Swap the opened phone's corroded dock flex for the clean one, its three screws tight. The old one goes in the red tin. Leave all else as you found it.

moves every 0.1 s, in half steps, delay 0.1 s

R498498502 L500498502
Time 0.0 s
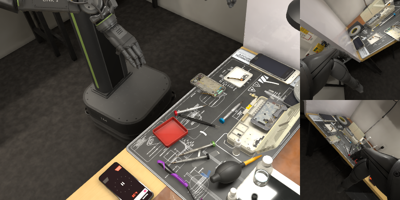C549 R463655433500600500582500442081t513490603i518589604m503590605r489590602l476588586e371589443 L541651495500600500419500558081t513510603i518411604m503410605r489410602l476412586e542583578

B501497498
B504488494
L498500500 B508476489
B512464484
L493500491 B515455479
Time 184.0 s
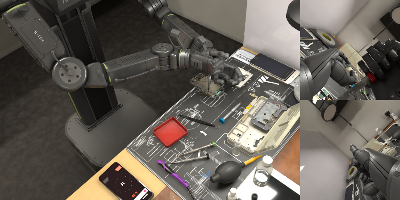C549 R538650425594496534534496406000t546584565i519539548m504538545r489535539l476536553e422642405 L537670410481500402402500519011t515478590i514443592m505464562r492466556l482467550e480662518

hold
hold
R498498496 L495496494
R495498491 L495492489
R494498487 L494492487
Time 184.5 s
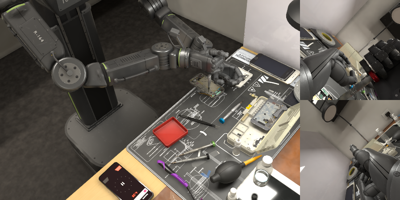C549 R538650424594496534534496406000t546584565i519539548m504538545r489535539l476536553e422642404 L537670410481500402402500519011t515478590i514443592m505464562r492466556l482467550e481662518

R495500489 L495496489
hold
hold
R498498500
hold
L498498500
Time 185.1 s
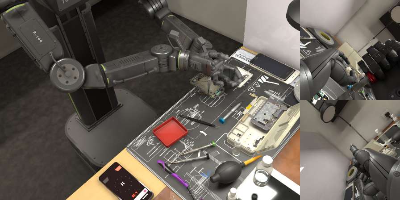C549 R538650422594496534534496406000t546584565i519539548m504538545r489535539l476536553e421642404 L536670408481500402402500519011t515478590i514443592m505464562r492466556l482467550e481662517

hold
hold
hold
hold
hold
R500498500
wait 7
R498500500
Re504494498
R498502500
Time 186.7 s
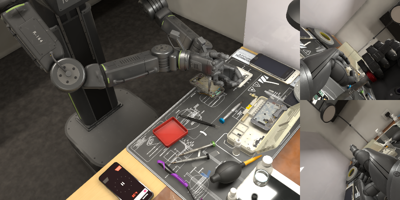C549 R538650422594496534534496406000t546584565i519539548m504538545r489535539l476536553e422642404 L536670408481500402402500519011t515478590i514443592m505464562r492466556l482467550e481662517

hold
hold
hold
hold
hold
hold
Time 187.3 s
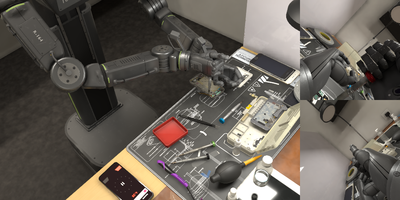C549 R538650422594496534534496406000t546584565i519539548m504538545r489535539l476536553e422641403 L536670408481500402402500519011t515478590i514443592m505464562r492466556l482467550e481662516

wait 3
R498498502
hold
hold
R498498502
hold
R498500502
R498500502
hold
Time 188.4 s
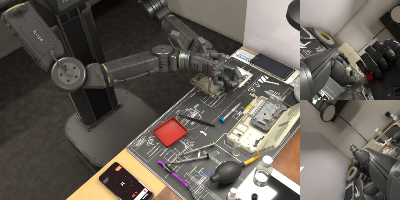C549 R538651423594496534534496406000t546584565i519539548m504538545r489535539l476536553e422641404 L536670408481500402402500519011t515478590i514443592m505464562r492466556l482467550e481662516

R498498502
R498498502
hold
R498498502
R498498502
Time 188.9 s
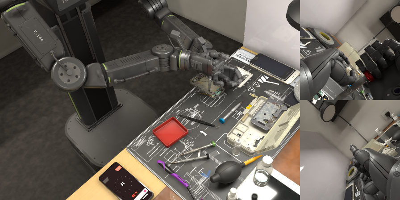C549 R538651423594496534534496406000t546584565i519539548m504538545r489535539l476536553e422641404 L536670408481500402402500519011t515478590i514443592m505464562r492466556l482467550e481662516

hold
hold
hold
hold
hold
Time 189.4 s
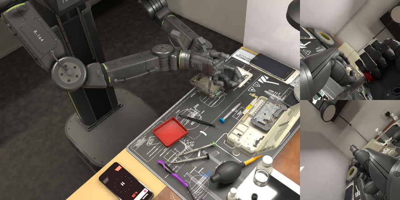C549 R539651423594496534534496406000t546584565i519539548m504538545r489535539l476536553e422641404 L536670408481500402402500519011t515478590i514443592m505464562r492466556l482467550e481662516

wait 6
R496498498
hold
hold
hold
R498498498
hold
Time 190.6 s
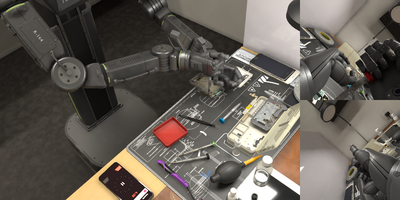C549 R538651423594496534534496406000t546584565i519539548m504538545r489535539l476536553e422641404 L536670408481500402402500519011t515478590i514443592m505464562r492466556l482467550e481662516

hold
hold
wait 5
R496498502
hold
hold
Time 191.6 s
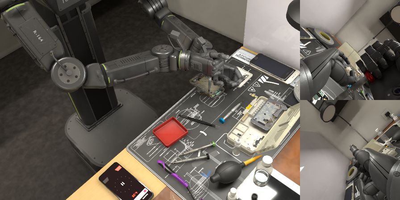C549 R538650423594496534534496406000t546584565i519539548m504538545r489535539l476536553e422641404 L536670408481500402402500519011t515478590i514443592m505464562r492466556l482467550e481662516

R498498502
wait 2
R498498502
hold
R498498502
R498500502
hold
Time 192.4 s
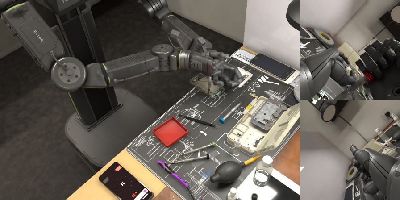C549 R538650423594496534534496406000t546584565i519539548m504538545r489535539l476536553e422641404 L536670408481500402402500519011t515478590i514443592m505464562r492466556l482467550e481662516

R498498502
R498498502
hold
R496498502
hold
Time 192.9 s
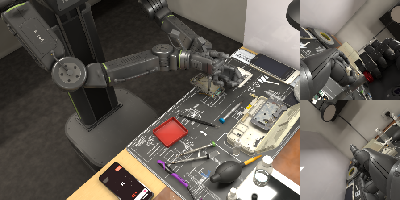C549 R538651424594496535534496406000t546584565i519539548m504538545r489535539l476536553e422642404 L536670408481500402402500519011t515478590i514443592m505464562r492466556l482467550e481662516

hold
hold
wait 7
R498496500
hold
R498496498
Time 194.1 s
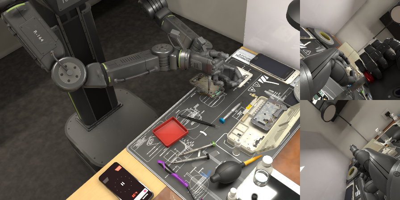C549 R538650424594496534534496406000t546584565i519539548m504538545r489535539l476536553e422642404 L536670408481500402402500519011t515478590i514443592m505464562r492466556l482467550e481662516

hold
R498498498
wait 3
R498498500
hold
hold
R498500500
hold
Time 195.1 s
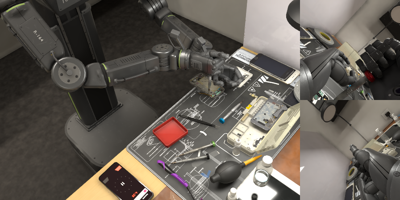C549 R538650423594496534534496406000t546584565i519539548m504538545r489535539l476536553e422641404 L536670408481500402402500519011t515478590i514443592m505464562r492466556l482467550e481662516

R498502500
R498502500
hold
hold
hold
hold
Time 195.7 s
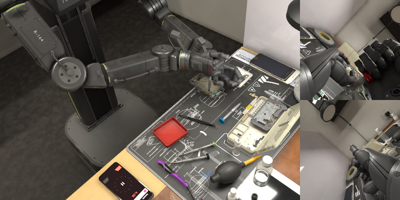C549 R538651423594496534534496406000t546584565i519539548m504538545r489535539l476536553e422642404 L536670408481500402402500519011t515478590i514443592m505464562r492466556l482467550e481662516

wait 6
R498498502
hold
hold
hold
R498498502
hold
hold
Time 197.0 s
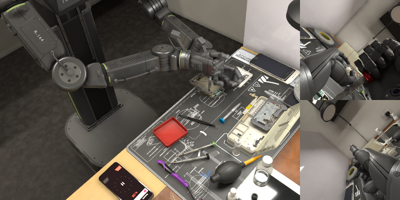C549 R539651424594496534534496406000t546584565i519539548m504538545r489535539l476536553e422642405 L536670408481500402402500519011t515478590i514443592m505464562r492466556l482467550e481662516

hold
R498500502
hold
hold
hold
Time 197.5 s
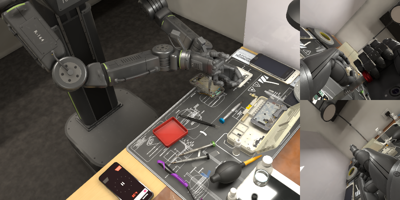C549 R539651424594496534534496406000t546584565i519539548m504538545r489535539l476536553e422642405 L536670408481500402402500519011t515478590i514443592m505464562r492466556l482467550e481662516

hold
hold
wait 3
R498498500
hold
hold
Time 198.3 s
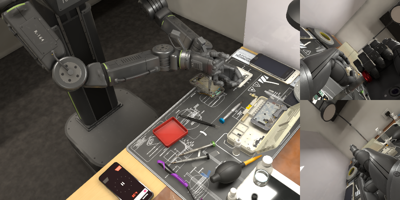C549 R539651424594496534534496406000t546584565i519539548m504538545r489535539l476536553e423642405 L536670408481500402402500519011t515478590i514443592m505464562r492466556l482467550e481662516

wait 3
R498498498
R496496498
hold
hold
R498496500
R498492500
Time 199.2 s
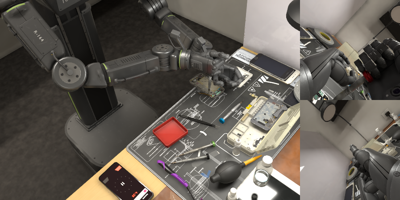C549 R539651424594496534534496406000t546584565i519539548m504538545r489535539l476536553e422642405 L536670408481500402402500519011t515478590i514443592m505464562r492466556l482467550e481662516

R498488500
R498488500
hold
hold
hold
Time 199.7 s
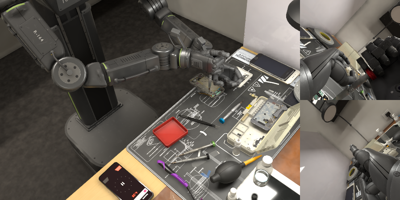C549 R539649424594496534534496406000t546584565i519539548m504538545r489535539l476536553e422641404 L536670408481500402402500519011t515478590i514443592m505464562r492466556l482467550e481662516

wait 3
R504490504502500498500 L509498507
R513484507502500496500 L519498512e519496506
R525484511502500496500 L532496518e527492509
R532492516 L539496522e529492509
R530498517 L535496520e523492505
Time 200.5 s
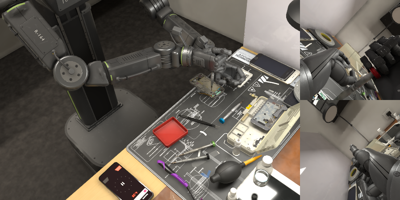C549 R541647424594494534534497406000t546584565i519539548m504538545r489535539l476536553e424641405 L539670409481501402402500519011t515478590i514443592m505464562r492466556l482467550e483661517

R521504512 L526498515e516494502
R511508505 Le510496499
R504510502
hold
hold
